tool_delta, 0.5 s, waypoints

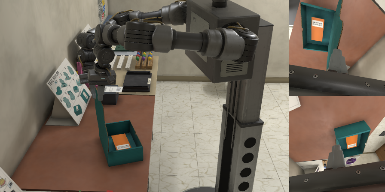R -263 816 1603, 18 87 -47, 96 -5 27, 0. L -198 697 1360, -14 99 6, -96 -12 -27, 0. Camera 1006, -1 45 89, 100 1 0

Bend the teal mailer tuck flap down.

R496494500500500500500 L503452522484501502501
